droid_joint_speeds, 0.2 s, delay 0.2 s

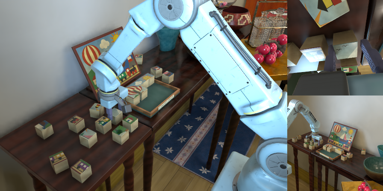R joints -2 42 0 101 -11 44 -10, 586 20 35, 0 0 -100, 1 -100 0, 48. Torso joints 540. Base. Camera 104 513 595, 47 -68 -57, -82 -58 1

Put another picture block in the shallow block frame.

[0.00, 0.00, 0.00, 0.00, 0.00, 0.00, 0.00, 0.87, 0.000, 0.000, 0.000, 0.00]
